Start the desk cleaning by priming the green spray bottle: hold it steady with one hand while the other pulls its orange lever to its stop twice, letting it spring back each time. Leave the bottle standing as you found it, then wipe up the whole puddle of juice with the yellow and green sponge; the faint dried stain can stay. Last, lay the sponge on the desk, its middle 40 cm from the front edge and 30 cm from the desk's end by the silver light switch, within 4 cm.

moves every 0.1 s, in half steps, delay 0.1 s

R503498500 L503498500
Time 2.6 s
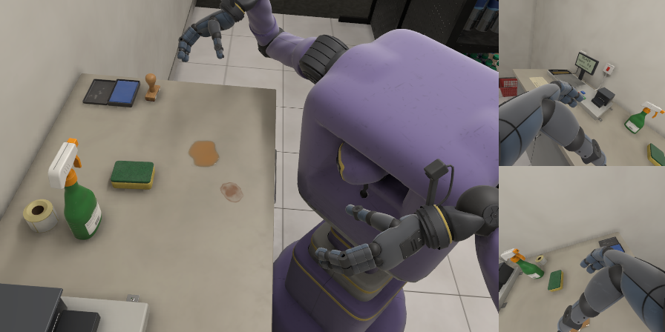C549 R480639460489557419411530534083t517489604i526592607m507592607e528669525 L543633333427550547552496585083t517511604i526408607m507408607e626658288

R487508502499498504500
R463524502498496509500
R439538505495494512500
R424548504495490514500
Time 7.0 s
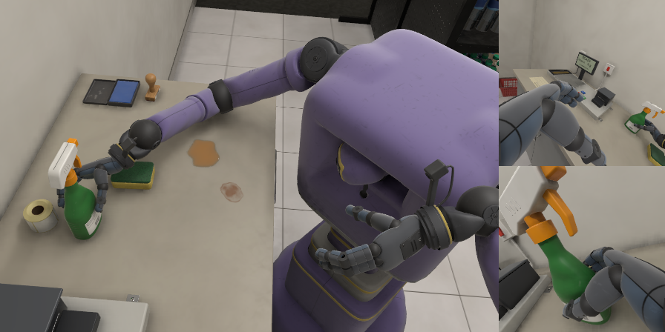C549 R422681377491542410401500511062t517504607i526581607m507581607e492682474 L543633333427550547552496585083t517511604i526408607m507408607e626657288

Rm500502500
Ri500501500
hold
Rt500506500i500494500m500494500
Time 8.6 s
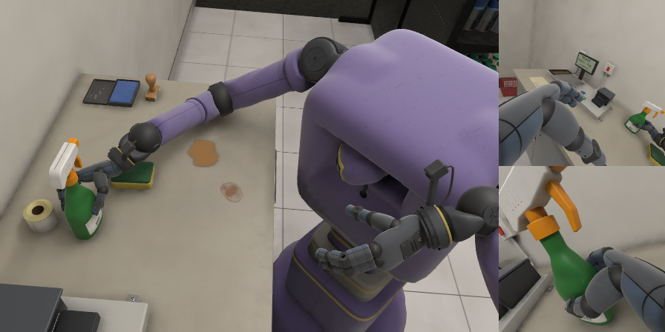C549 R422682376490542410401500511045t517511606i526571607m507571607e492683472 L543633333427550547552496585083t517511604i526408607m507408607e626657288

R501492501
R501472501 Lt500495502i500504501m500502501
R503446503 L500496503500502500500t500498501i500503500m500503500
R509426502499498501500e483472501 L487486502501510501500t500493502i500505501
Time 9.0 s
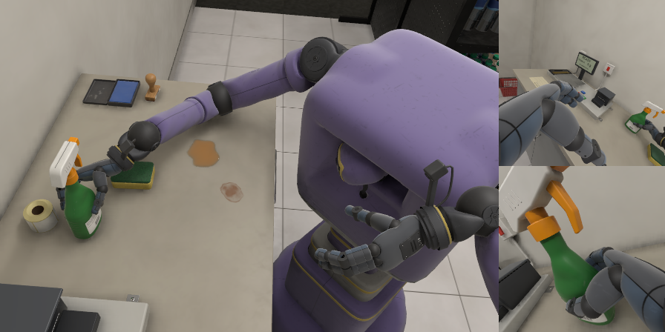C549 R421680376491543410401501511045t516511606i526571607m507571607e492683472 L543633333427550547552496585083t517509605i526409607m507409607e626658288

R520426502499494501500e483468507 L472476504503520503500t500501500i500501500
R544448502499482501500e490474523 L458468505504530504500t500501500
R571474502500472500500e498480538 L447464506504536504500
R585490501500464500500 L444462506506538503500
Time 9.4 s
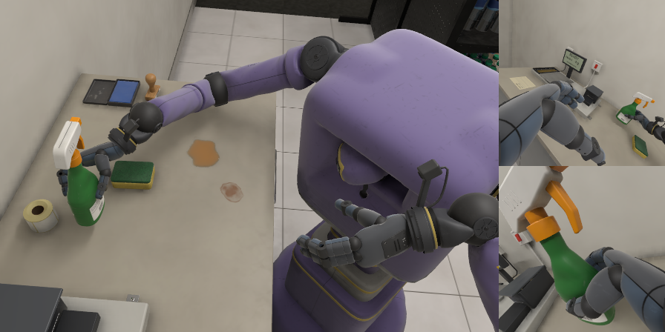C549 R428668376499542409400500501045t516511606i526571607m507571607e489677475 L535628334436548560566495575081t517508605i526411607m507411607e623657289

R591494501500462500500 L445460507506538503500
R594496500500462500500 L447466509506538505500
R594496500500462500500t504527494 L448472513506538505500
R591496501500460500500 L453482517504538504500
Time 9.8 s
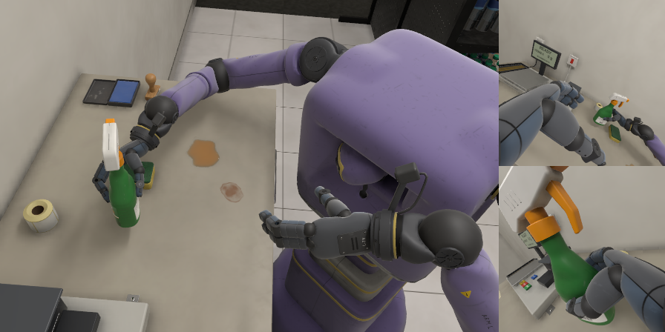C549 R448667376523542413403500474045t516511606i526571607m507571607e490673485 L523621336455543578585494552082t517509605i526411607m507411607e612656292

R592496499500460500500 L457490521504538504500
R594496500499462499500 L462502525504538504500
R593496498499462499500 L468510527506538503500
R593496498500462500500 L471520533506536503500
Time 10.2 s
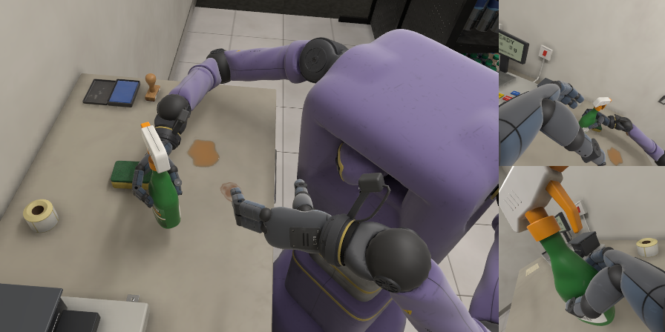C549 R469668376547542423415500448045t517511606i526571607m507571607e491669491 L514620341479539590597494525082t517509605i526411607m507411607e600655298

R593496498500460500500 L475528537506536505500
R593496498501460499500 L480536541504538504500
R595496496501462499500 L481542545504538504500
R592496496500462500500 L483546546506538503500
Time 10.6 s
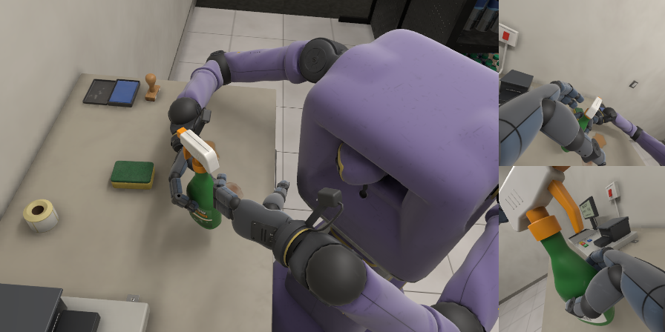C549 R489668375568542440434500425044t517511606i526571607m507571607e491670491 L509627350505535593600496496082t517509605i526411607m507411607e590658306

R589496496500464500500 L486546546506536503500
R581496497500468500500 L488540540504532504500
R569496498500472500500 L491532535503526503500e472490531
R551496497500480500500 L496522526501518501500e480484520
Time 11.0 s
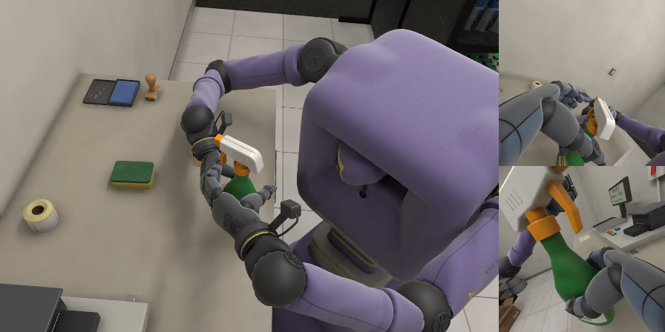C549 R507668375581542459455500411044t517511606i526571607m507571607e491674486 L505637359528531591596499471082t517509605i526411607m507411607e581660316

R534496498500486500500 L499514516501512501500e487486512
R520496499 L500506508
L501502501500502500500
R503494500
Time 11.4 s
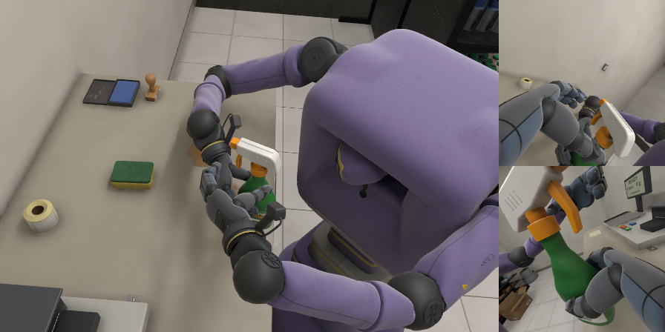C549 R513668375584542466463500407044t517511606i526571607m507571607e491676482 L504640362535531588593500463082t517509605i526411607m507411607e578658319

L504496501
hold
hold
L506496500
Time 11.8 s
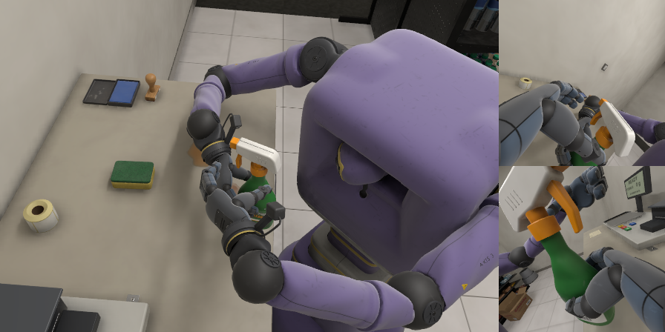C549 R514668375584542466463500407044t517511606i526571607m507571607e491676482 L504640362535531588593500463082t517509605i526411607m507411607e578658319

R501496499 L507494498
hold
hold
L504496501
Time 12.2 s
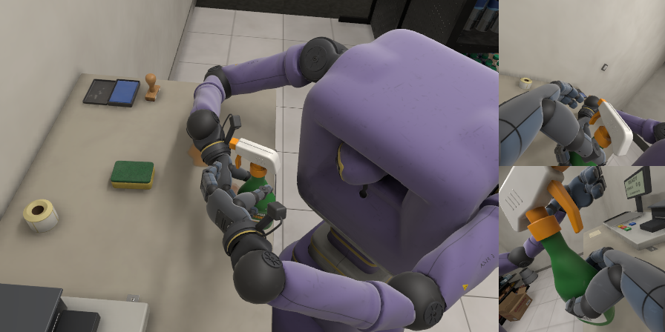C549 R513668375584542466463500407044t517511606i526571607m507571607e491677482 L505639362535531588593500463082t517509605i526411607m507411607e578658319

hold
L506504508
L508518521500502497500e503506497
L512528529498504496500e507510495
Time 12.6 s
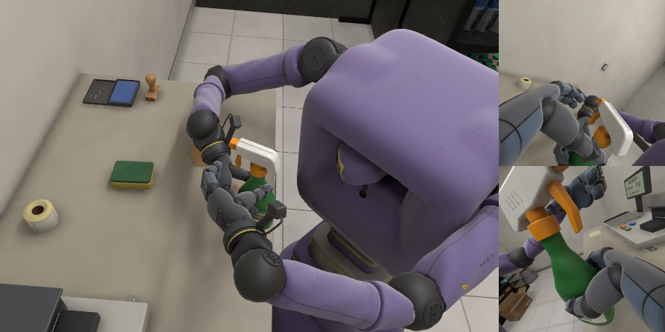C549 R513668375584542466463500407044t517511606i526571607m507571607e491677482 L505640363536531588593500463082t517509605i526411607m507411607e579658319

L516522533e507518498
L519514536e507522501
R504494501 L518510534
L516508530
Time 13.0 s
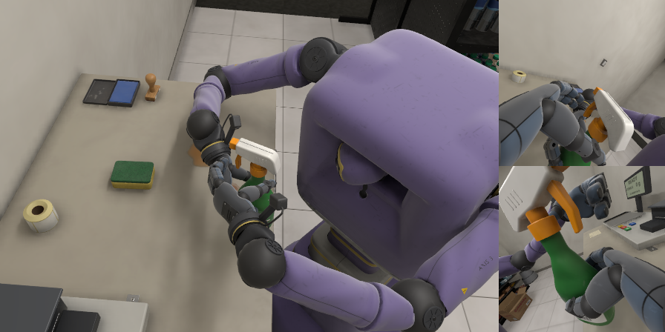C549 R513668375584542466463500407044t517511606i526571607m507571607e491677482 L508645371538531587592498461082t517509605i526411607m507411607e580662318

R503496500 L516506525
L512504516
hold
L503498503
